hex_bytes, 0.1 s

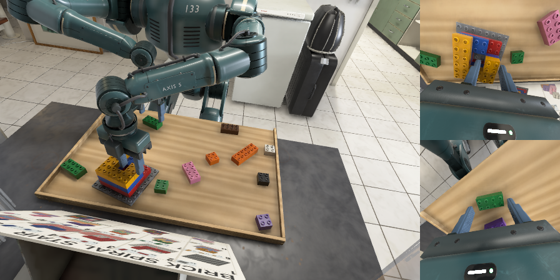R -163 491 631, 0 100 0, 87 0 -49, 74. L -164 464 377, 1 100 0, 91 0 -41, 41. Base. Camera 549, 6 69 72, 100 -8 0

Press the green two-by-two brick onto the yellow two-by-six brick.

80080080080080080054A8238CC7D48007FF725A10800800800
